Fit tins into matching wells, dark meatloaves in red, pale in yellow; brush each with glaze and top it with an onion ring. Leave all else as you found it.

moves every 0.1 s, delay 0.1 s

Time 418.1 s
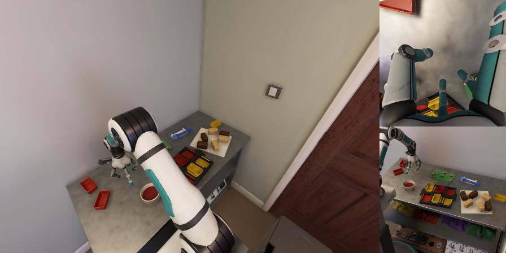C538 R395690381496600504560499580072t500456647i613463629m526536647r474536647l390464632e457566324

R448499488501500502500
R448499488
R448499487501499502500
R449499488
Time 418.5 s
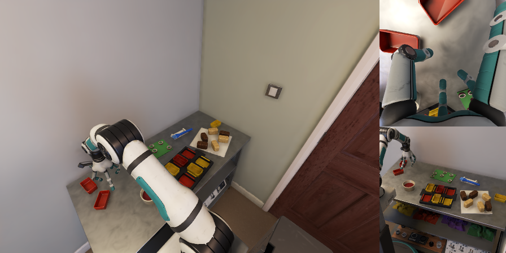C538 R372690376494600505560499580072t500456647i613463629m526536647r474536647l390464632e446576322

R449500488501500502500
R454503489501500502500
R466509491
R480511495
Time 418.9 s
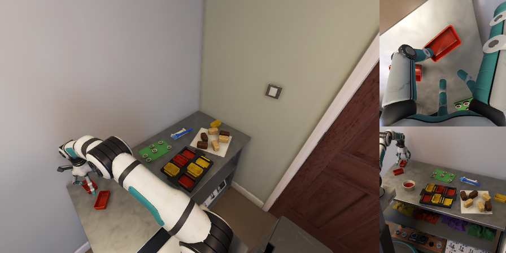C538 R351692371493600506560499580072t500456647i613463629m526536647r474536647l390464632e437591320

R493507498
R500502500
hold
hold
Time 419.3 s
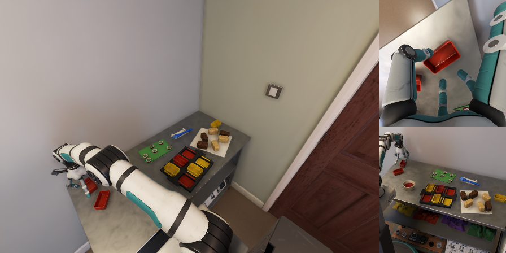C538 R347695370492599506560499580072t500456647i613463629m526536647r474536647l390464632e435595320

R501503500
R500512501500499501500
R500521501500498502500
R501523501
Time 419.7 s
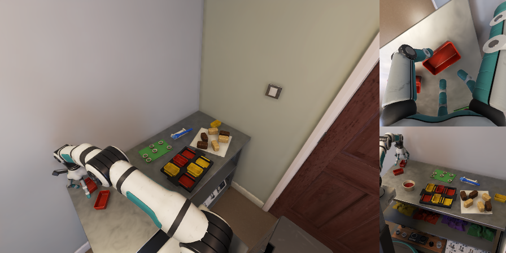C538 R346699370491599506559500581072t500456647i613463629m526536647r474536647l390464632e434598320

R501519500t500503500m498498500r502497499l497499497
R501511500t500506500m496495500r503495499
R501504500t500509500m494492500r503495500
Rt500505500m497496500r502496500
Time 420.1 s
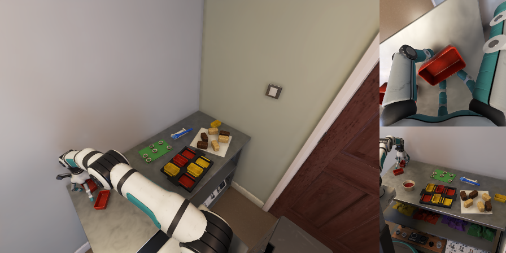C538 R346706370490599506558500581065t500459647i613463629m524533647r476533646l389464631e434601321

Rt500505500m497495500r503496500l498499498
Rt500501500m500499500r500499500
Rt500504499i498501502m498496499r502497499l499500499
R502494499t500505498i494502505m497495498l502501502
R502484499t500506498r503496499l504501503
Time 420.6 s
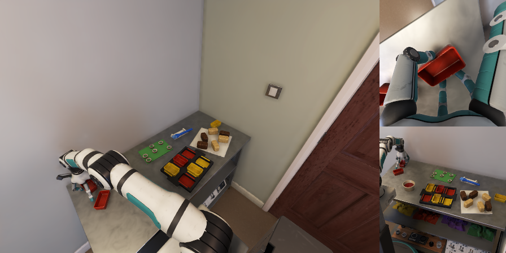C538 R346706370490599506558501581060t500462647i612464630m522531647r478531647l389464631e434601321

R505472500i494502505l504501503
R515462501i494502505l504501503
R528463502i494502505l505502504
R542476503i494502504l506502504
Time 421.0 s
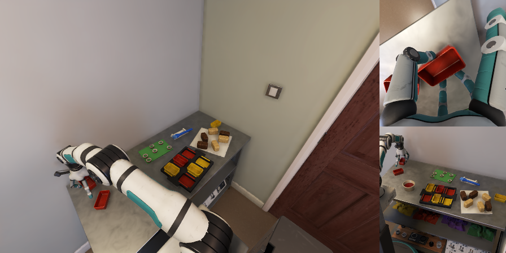C538 R350694370490599507558500581058t500463647i605466636m521530647r479530647l394466635e439586320

R551490503
R554497503
R554498503500501499500i497501502l503501502
R554499504
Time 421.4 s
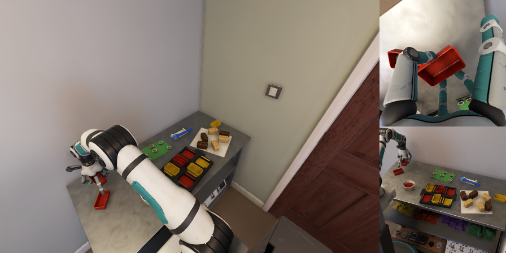C538 R372690372490599507558501581058t500463647i600468639m521530647r479530647l400467639e450569320

R554499503
R554499503
R554498503
R554499503
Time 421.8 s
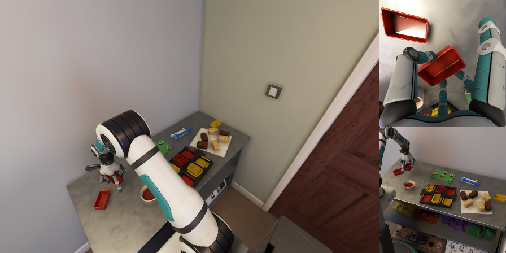C538 R395690373490599507559500581058t500463647i597468641m521530647r479530647l402468640e461559320

R554499503
R554499504
R554499504500501500500
R553499503
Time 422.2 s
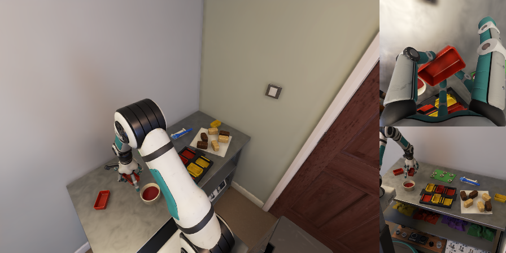C538 R418690375490599507559500581058t500463647i597469641m521530647r479530647l402468641e472551320

R553499503
R554499503
R554499503
R553499503
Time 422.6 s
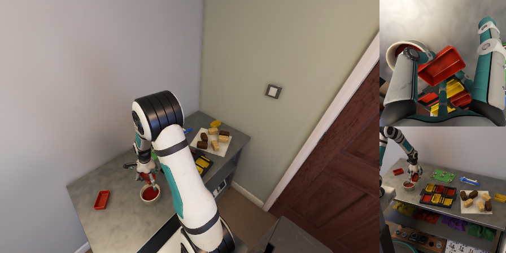C538 R441690376490599507559501580058t500463647i597469641m521530647r479530647l402468641e483546320

R553499503
R554499503
R554499503500501499500
R553500503
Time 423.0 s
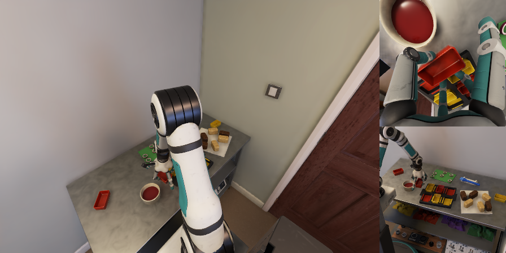C538 R464690378490599507560501580058t500463647i597469641m521530647r479530647l402468641e493543319

R553500503
R552502503
R545508502
R530516501
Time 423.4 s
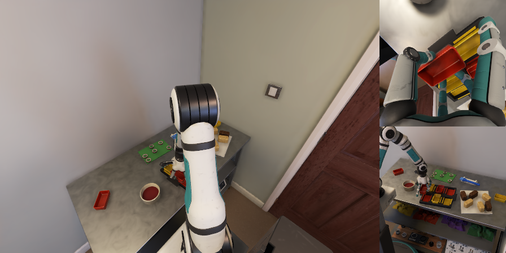C538 R487691379490599507560500580058t500463647i597469641m521530647r479530647l402468641e502543321

R515519500
R505512500
hold
hold
